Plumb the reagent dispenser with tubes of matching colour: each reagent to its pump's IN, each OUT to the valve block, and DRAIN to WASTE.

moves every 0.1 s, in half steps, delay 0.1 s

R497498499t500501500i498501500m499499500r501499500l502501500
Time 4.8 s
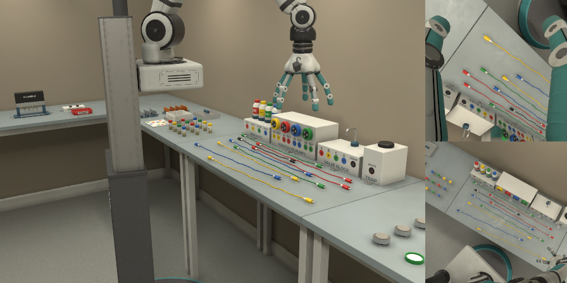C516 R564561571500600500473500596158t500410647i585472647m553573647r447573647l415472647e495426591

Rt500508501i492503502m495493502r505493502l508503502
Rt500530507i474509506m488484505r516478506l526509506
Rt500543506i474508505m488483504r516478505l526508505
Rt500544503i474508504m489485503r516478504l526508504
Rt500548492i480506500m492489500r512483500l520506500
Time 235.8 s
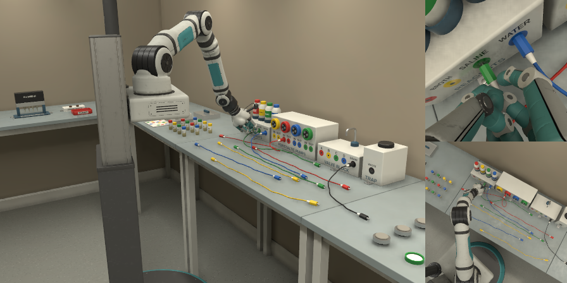C516 R542633761557576530434565462020t500530592i515495646m496491628r507487611l485495647e481500693

Rt500498508i497501500
Ri497501500l504501500
Ri497501500l504501500
Rt500497506i497501499
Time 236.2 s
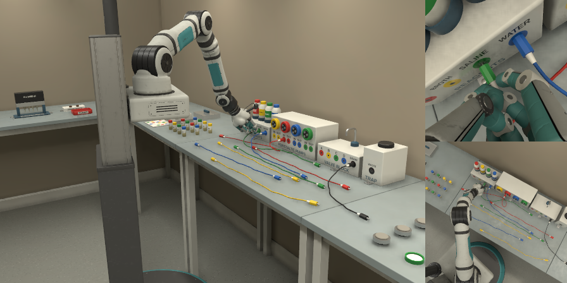C516 R542633761557576530434565462020t500531592i512496647m496491629r507488611l488496647e481500693

Rt500497506i497501500m495496494l504501500
Ri496501500
Rl505501499
R501498497l507501496
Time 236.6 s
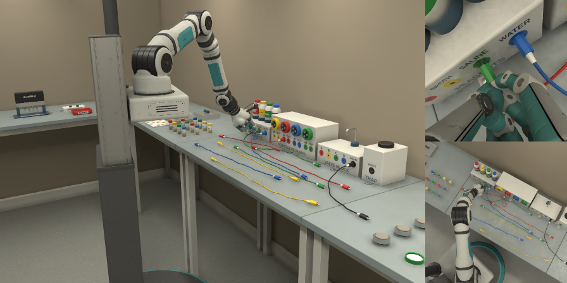C516 R542633761557576530434565462020t500530592i510497648m496491629r507487611l490498649e481499693

Rt500498508i495500499l506500497
Ri493500497l504499498
Rt500498508i492500496l504498498
R502498499504500491500i490500494m491491484r505496483l507498495
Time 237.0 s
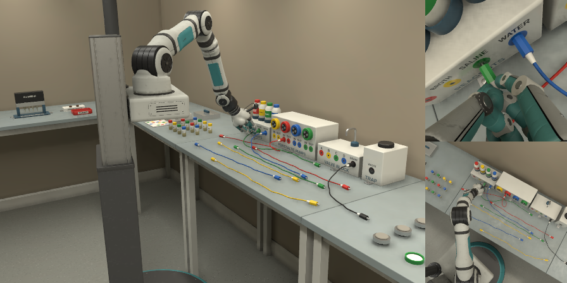C516 R542633761557576530433564462020t500530593i509498648m496491629r507487611l490498648e481499693

R505498501512500477500i489500493l508497495
R508496505519500465500i489499493l509496494
R512492509522500463500i490498493m491492484l512495493
R516492511522500463500i490495494l514492493
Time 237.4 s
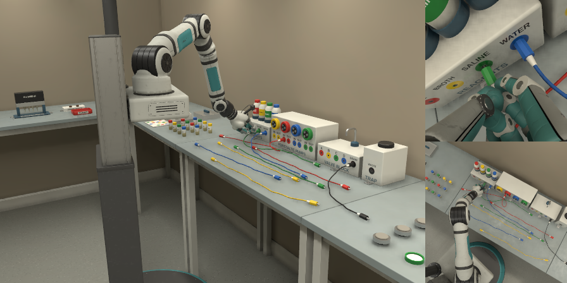C516 R543633762571560537448580470021t500531592i507501645m496490627r507487610l489501646e479505696

R521492511522500466500i490491495l517488493
R524490513518500471500
R527488514514500477500
R535482519
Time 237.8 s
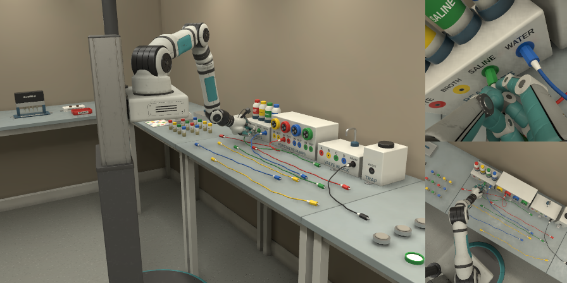C516 R544633763580542543464591478022t500531592i509503645m496490627r507487609l491504645e478513699

R541480522i497491503m491493484r505496484l503489503
R538480521504502495500i491486501l505483503
Ri488485500l505483503
Ri491484501l501482505
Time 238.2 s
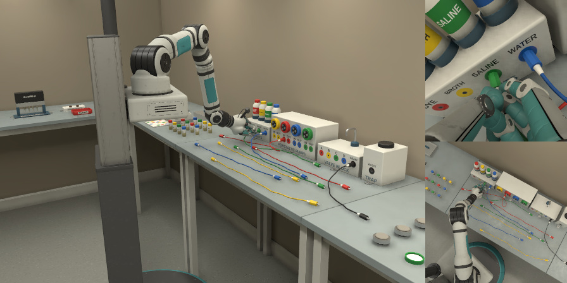C516 R545631763581541543465591479021t500531591i508508645m496490627r507487609l491509645e478513698

Ri495483503l499481505
R535488519i498482503l497480505
R524490513
R512492509502500499500
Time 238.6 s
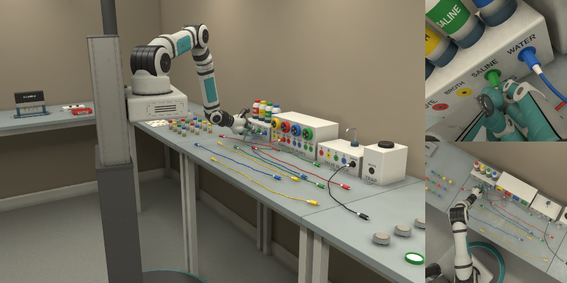C516 R545632763581541543465591479022t500531592i507508646m496490626r507487609l491509646e478513698

R501494502493500516500
R495492499488502526500i501489501l503487500
R498490501492502518500i503487500m491493484l505484497
R501492502i506487501l506483497
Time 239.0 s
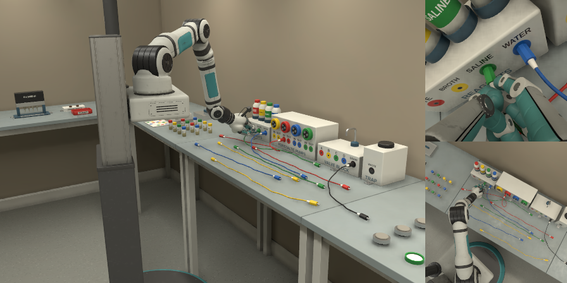C516 R543632762574555539453584473021t500531591i509496647m496490626r507487609l490497647e478506697

Ri503488499l508484495
Ri500494499l510489495
Ri501499499l498496498
Ri502505500l492507501
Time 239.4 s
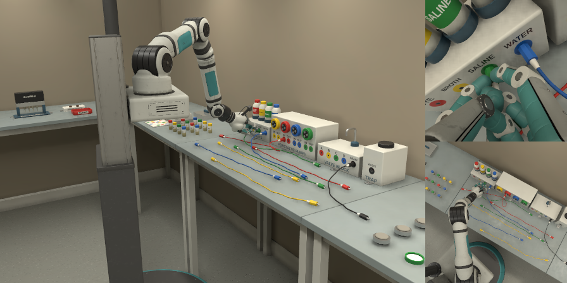C516 R543632762574554539453584473022t500531592i511487647m496490626r507487609l496483644e478506697

R497496499i503507500l490510502
Ri503507500l492509502
Rl496505501
Ri502502500m491493484l498503501
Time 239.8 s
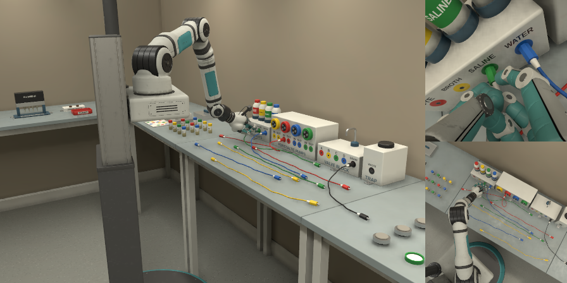C516 R543632762574554539453584473022t500531591i514494647m496490626r507487609l486494646e478506697

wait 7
R499496498
hold
hold
R486486492496496500500
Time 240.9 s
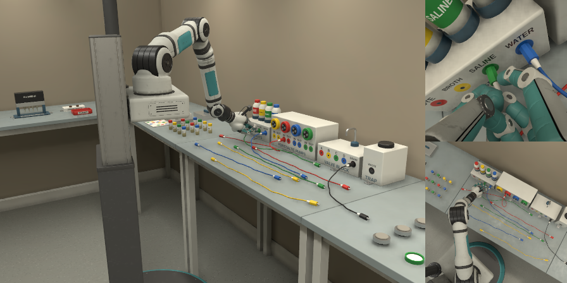C516 R543632762574554539453584473022t500531591i515495647m496490626r507487609l485495647e478506697

R474474483489490504500
R469466479478480511500
R472468480467472515500
R471470482462462518500
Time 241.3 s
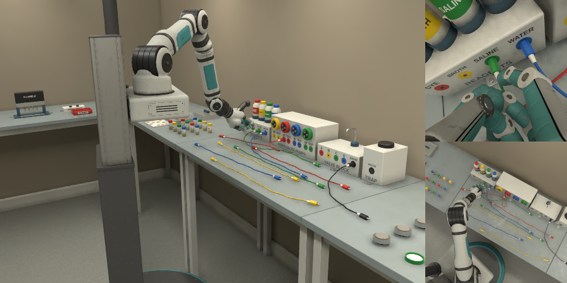C516 R537626759565565540453576455022t500531592i515495647m496490626r507487609l485495647e477495692

R470476488464456521500m491493483
R470482497468450521500
R469490507473446521500
R469498514479444519500
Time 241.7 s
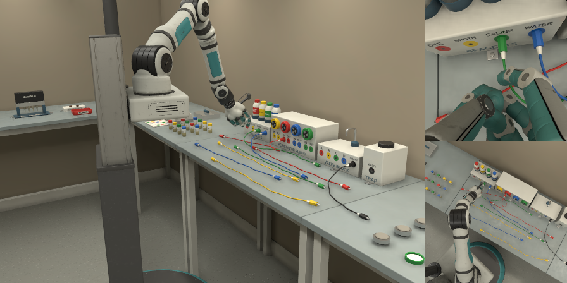C516 R530624759540582541465555424022t500531591i515495647m496490626r507487609l485495647e479485686

R470502520483444519500
R471506522489444516500
R474506523493444516500
R472508524498442515500
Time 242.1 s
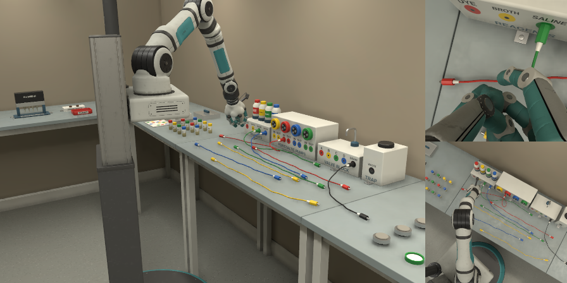C516 R523625764512589543493544410022t500531591i515495647m496490626r507487609l485495647e483487685

R474510523502440515500
R476514522506440515500
R477516520509440515500
R479522519513442513500
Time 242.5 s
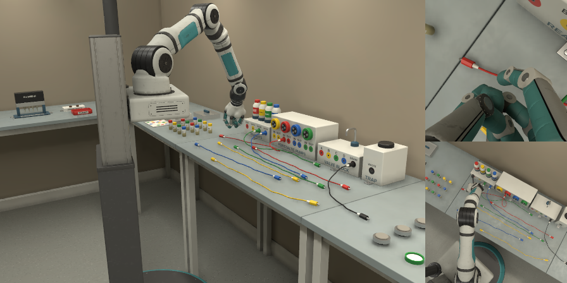C516 R517628769483588544527548416022t500531591i515495647m496490626r507487609l485495647e489496686

R481524518517444513500
R485526514521450511500
R490522511520458509500
R492516507516468507500
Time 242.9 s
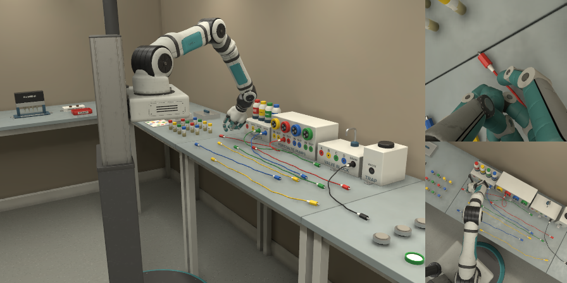C516 R513634773459580544550560438022t500531591i515495647m496490626r507487609l485495647e495511688

R495512503512478505500
R496506500508490502500
hold
hold
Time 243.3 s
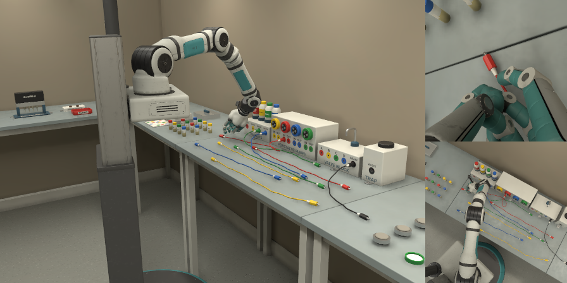C516 R512636774453576545555565447022t500531591i515495647m496490625r507487609l485495647e497516688

hold
R493504504t500496508m494497494r503498493
R487512513t500496507
R480518517r503498493
R480520517t500497508m494497494r503498493
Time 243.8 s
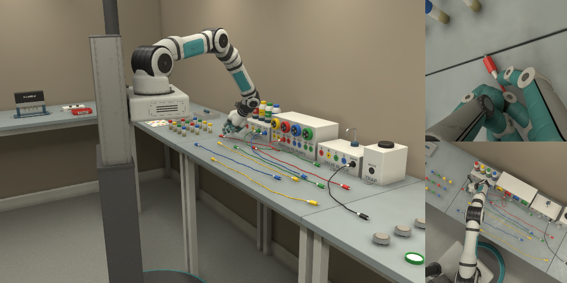C516 R510638777453576545555565447021t500530590i515495647m496490627r507487609l485495647e496519690

R485520509
R491516505t500498509r503498493
R496510498t500498509
Rr503498493
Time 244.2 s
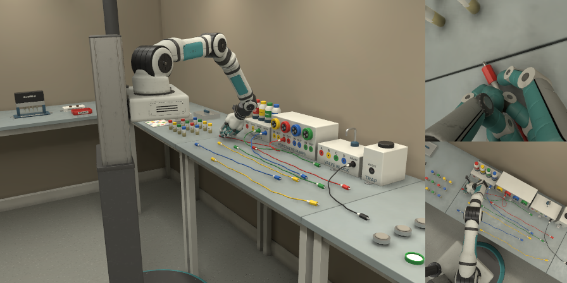C516 R508642778453576545555565447021t500531592i515495647m496491628r507487610l485495647e495523691

R499496498t500497508
hold
Rt500497507m495497494r503498493
Rt500497507
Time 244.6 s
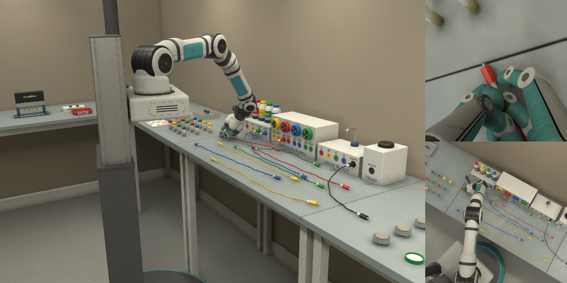C516 R508642778453576545555565447021t500531591i515495647m496491628r507487610l485495647e495522691

Ri497501500l504501500
hold
Ri497501500
Rt500497508i497501500l503501500
Rt500497509i497501500l503501500
Ri497501500l503501500
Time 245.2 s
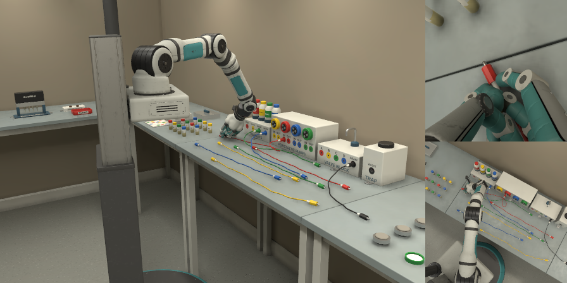C516 R508642778453576545555565447021t500531592i512496647m496491628r507487610l489496647e495522691

Ri497502500l503501500
Ri497501499l504501499
Rt500497507i497501500
Rt500497506i496501499r504498493l505502497
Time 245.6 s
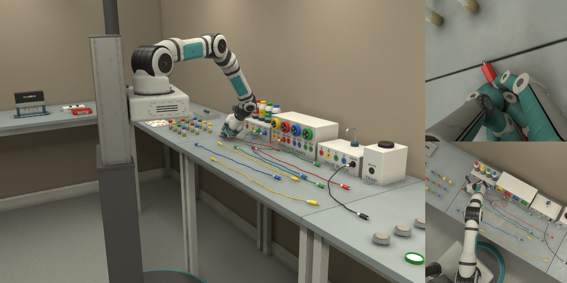C516 R508642778453576545555565447020t500531592i510497647m496491628r507487610l491497647e495522691

Rl506502497
Rt500497507i494501498l507502496
Ri493501497
Rt500498508i493501496
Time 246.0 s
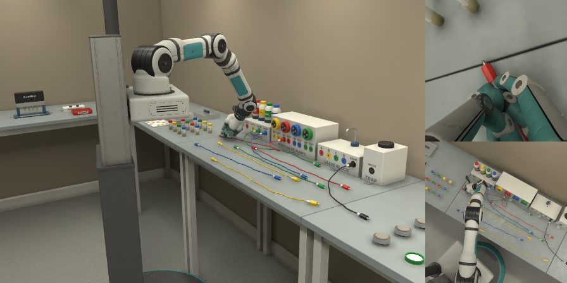C516 R508642778453576545555565447020t500530591i509497648m496491628r507487610l491498647e495522691

hold
R498496497
R498494497
R499488498
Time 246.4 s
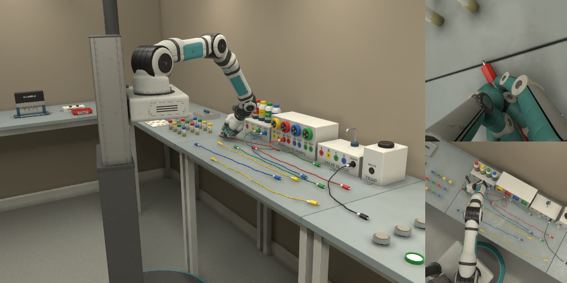C516 R508642778453576545555565447021t500531592i509498648m496491628r507487610l491498647e495522691

R499484498
R499480498
R498476497
R499472498500498500500
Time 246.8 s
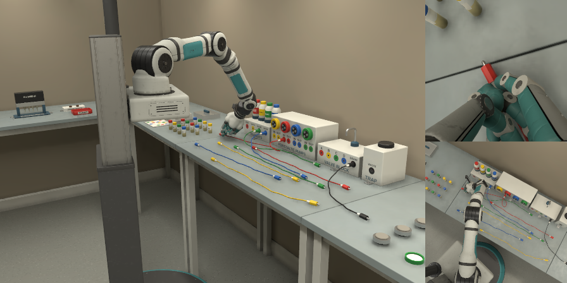C516 R508638778453576545555565447021t500531592i509498648m496491628r507487610l491498647e494519690

R499472498
R498480497
hold
hold
